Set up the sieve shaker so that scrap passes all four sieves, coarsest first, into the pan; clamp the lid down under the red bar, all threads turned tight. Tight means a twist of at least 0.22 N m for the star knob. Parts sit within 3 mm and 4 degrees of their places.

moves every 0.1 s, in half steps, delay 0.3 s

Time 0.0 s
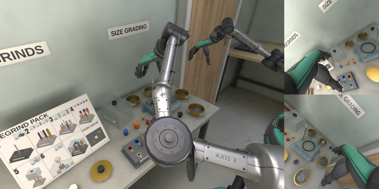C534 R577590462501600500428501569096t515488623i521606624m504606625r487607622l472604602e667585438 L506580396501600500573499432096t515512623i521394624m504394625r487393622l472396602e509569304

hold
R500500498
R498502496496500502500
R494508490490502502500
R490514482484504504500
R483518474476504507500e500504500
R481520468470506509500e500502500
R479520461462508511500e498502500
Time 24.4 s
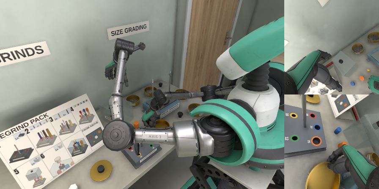C534 R506673414530596498405530509000t515539624i524552626m506553625r490540564l479539557e593634441 L466594420501600500564499423096t515512623i521394624m504394625r487393622l472396602e476597334

R502460500
R500444500i497491496r500501497l500501498
R500438498
R500446498
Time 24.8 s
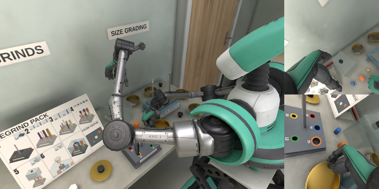C534 R506671414529596498405530509000t515539624i524552626m505553625r490540560l479539555e593634441 L466594420501600500564499423096t515512623i521394624m504394625r487393622l472396602e476597334

R500460500r499501498l500501498
R500478500
hold
Rr500502499l500501500
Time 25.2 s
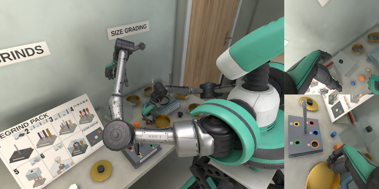C534 R506660414529596498405529509000t515539624i524552625m506553625r491541558l479540553e591630442 L466594420501600500564499423096t515512623i521394624m504394625r487393622l472396602e476597334

hold
R504494502 L498498496
R516476510500504500500e508486518 L484498484
R531458521500508498500e519468542 L467498471
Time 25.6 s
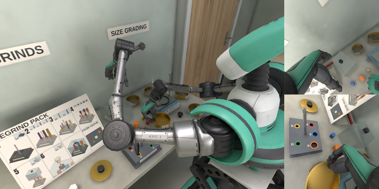C534 R506658414529596498405529509000t515539624i524552625m506553625r490542556l478541551e590629442 L466594420501600499564499423096t515512623i521394624m504394625r487393622l472396602e476597334

R549452537498514498500e536450563 L453500461
R565458550498516498500e556448573 L447502457
R574472564498520498500e570466564 L453498463
R574486572498522496500e575488548 L467498473
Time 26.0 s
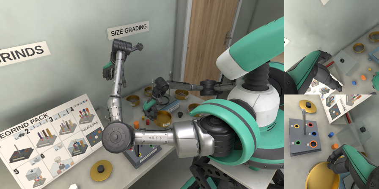C534 R508654416529596497405529511000t515539624i524552625m506553625r490543556l478542551e592626446 L463594417501600500564499423096t515512623i521394624m504394625r487393622l472396602e476597332

R570494580498522496500 L484498484
R564494586500520496500
R556496589500520496500
R548494585500518496500
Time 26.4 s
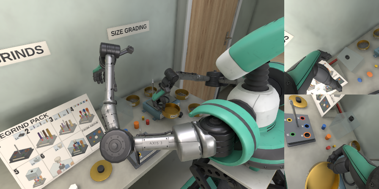C534 R522648427529595492408530524000t515539624i524552625m506553625r490543556l478542551e605620459 L453594410501600500563499423096t515512623i521394624m504394625r487393622l472396602e476597325

R536496567500514498500 L500500500
R523496547500510498500
R511496526
R504496512500502498500
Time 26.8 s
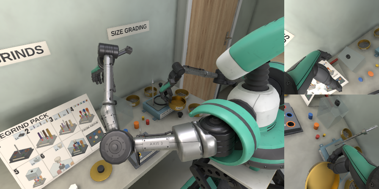C534 R534647445529595487412531536000t515539624i524552625m506553625r490543556l478542551e620620464 L453594409501600500564499423096t515512623i521394624m504394625r487393622l472396602e476597324

hold
hold
R500498500
hold
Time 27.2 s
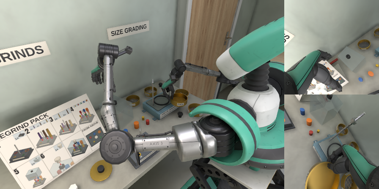C534 R537646452529595486414532540000t515539624i524552625m506553625r490543556l478542551e624619465 L452594409501600500564499423096t515512623i521394624m504394625r487393622l472396602e476597324

hold
hold
hold
Rt503518493m500493497
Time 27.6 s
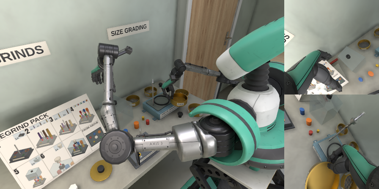C534 R537646452529595486414532540000t515539624i524552625m506553625r490543556l478542551e624619465 L452594409501600499564499423096t515512623i521394624m504394625r487393622l472396602e476597324

L502498498
hold
hold
hold
R478502515
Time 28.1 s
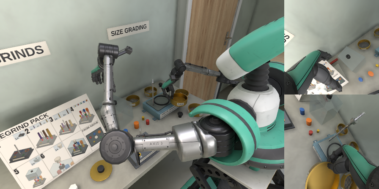C534 R537646452529595486414532540000t515539624i524552625m507553625r490543556l478542551e624619465 L453594409501600499564499423096t515512623i521394624m504394625r487393622l472396602e476597324

R455504529
R437506542
R431506544500498500500
R437506538500492500500
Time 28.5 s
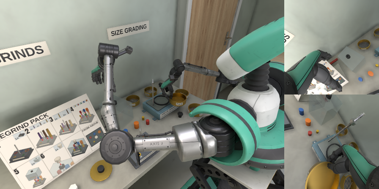C534 R535647454529595486414532540000t515539624i524552625m507553625r490543556l478542551e623619465 L453594409501600500564499423096t515512623i521394624m504394625r487393622l472396602e476597324

R445504529500486500500
R458502517502476500500
R468502509502468502500
R476502503500464502500e480486495
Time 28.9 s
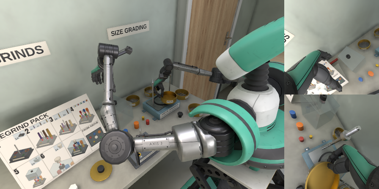C534 R522649462530594486413533537000t515539624i524552625m507553625r490543556l478542551e611617462 L452594409501600499564499423096t515512623i521394624m504394625r487393622l472396602e476597324

R480502503500464500500
R480500501500466500500
R484502500500470500500
R488506498500480500500
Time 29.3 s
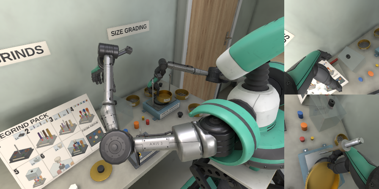C534 R515649464532595494407532517000t515539624i524552625m507553625r490543556l478542551e605614460 L453594409501600499564499423096t515512623i521394624m504394625r487393622l472396602e476597324

R494512500500490500500t504518493
R498510500
R500504500
hold
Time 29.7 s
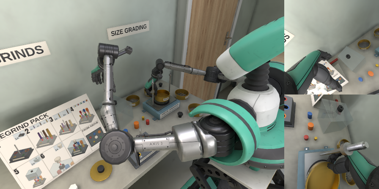C534 R512651465532595500405532500000t515539624i524552625m507553625r490543556l478542551e601613459 L453594409501600499564499423096t515512623i521394624m504394625r487393622l472396602e476597324

hold
hold
R500504504502500500500
R498510506
R498514506
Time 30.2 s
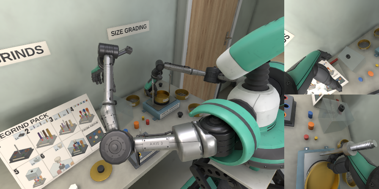C534 R512652465532595500405532499000t516539624i524552625m507553625r490543556l478542551e601613459 L453594409501600499564499423096t515512623i521394624m504394625r487393622l472396602e476597324

R498514502
R500514500
R500512500
hold
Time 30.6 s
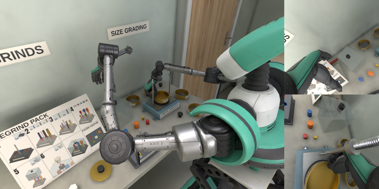C534 R511654466532595500405532499000t516539624i524552625m507553625r490543556l478542551e601614458 L453594409501600499564499423096t515512623i521394624m504394625r487393622l472396602e476597324

hold
hold
R502500498500500500500t502510497i499495499m499497499
Rt500501500i500500501m500499500
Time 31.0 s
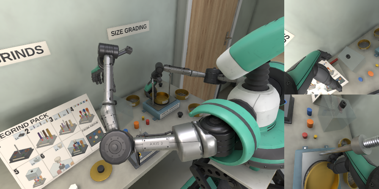C534 R511656466532595501405532499000t516539624i524552625m507553625r490543556l478542551e601615458 L453594409501600500564499423096t515512623i521394624m504394625r487393622l472396602e476597324

R502498500t500499500i500501500m500501500
R500494500t500499500i500503500m500502500
R500476500t500498499i500505500m500503499
R502452500t500498500i500504499m500503500
R510434502500502500500t500492499i500512499m500509500r500498504l501498502
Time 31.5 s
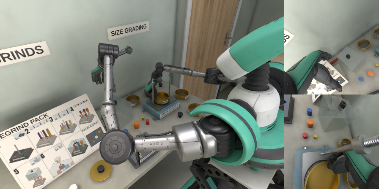C534 R511656466532595500405532499001t516537625i525554627m507554626r490543556l478542551e601615458 L453594409501600500564499423096t515512623i521394624m504394625r487393622l472396602e476597324

R518428504500504500500t500489500i500516498m500511500l500499502
R528418505500508500500t500492500i500512499r500498507l501498505
R536406507500512500500i500505500l500500504
R542400509500514500500l500499503e523458521
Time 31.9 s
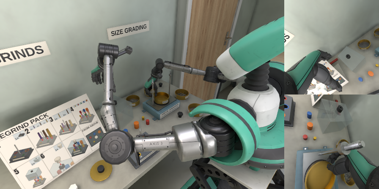C534 R512648466532595500405532500008t516534625i524556626m507558625r490543556l478542552e601612459 L453594409501600499564499423096t515512623i521394624m504394625r487393622l472396602e476597324

R542398509500514500500i500499500r500500502l500500502e520454519
R542398509500512498500r500500502l500500502e516454514
R544400509500514498500r500500502e514458510
R558412511500518498500r500500502e532460515
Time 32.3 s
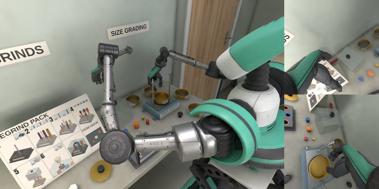C534 R519630467531595498405531507026t516526624i524568625m507567625r490541563l478540556e605605463 L453594409501600499564499423096t515512623i521394624m504394625r487393622l472396602e476597324

R574428514500522500500l501500501e559458523
R591458520500528500500t499500500e587464526
R603484521500532500500e603480523
R603508521498532498500l500499501
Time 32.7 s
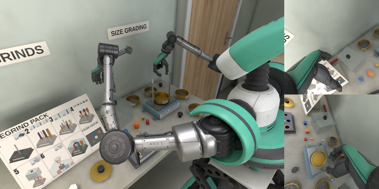C534 R528610469531595495407531517026t516526625i524567625m507567625r490541565l478540558e609597466 L453594409501600500564499423096t515512623i521394624m504394625r487393622l472396602e476597324

R595526520498530498500
R574556516498524498500
R554584511500516498500
R538600507500512498500 L500500500
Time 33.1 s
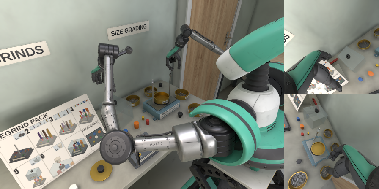C534 R548605473529595489412531537026t515526624i524567625m507567625r490541566l479540559e629593470 L453594409501600499564499423096t515512623i521394624m504394625r487393622l472396602e476597324

R530604505500510500500
R526604505500508500500e554526487
R522596505500506500500e546530485
R518578504500506500500
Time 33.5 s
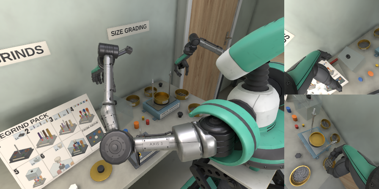C534 R561620475528595485418531548026t515526624i524567625m507567625r490541566l479539560e645600470 L453594409501600500564499423096t515512623i521394624m504394625r487393622l472396602e476597324

R514558502
R508530502500502500500
hold
R500500500
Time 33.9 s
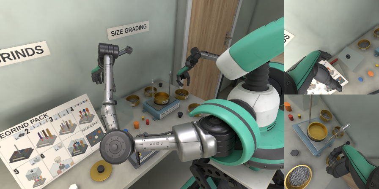C534 R565640476527595483421532552026t515526624i524567625m507567625r490541566l479539560e654607467 L453594409501600500564499423096t515512623i521394624m504394625r487393622l472396602e476597324

hold
hold
B504497500
B512492500
B522487500
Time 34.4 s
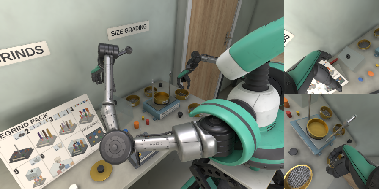C534 R566644476527595483421532553026t515526624i524567625m507567625r490541566l479539560e656608466 L453594409501600499564499423096t515512623i521394624m504394625r487393622l472396602e476597324

B529483499
B533481499
B533480499
B531482500
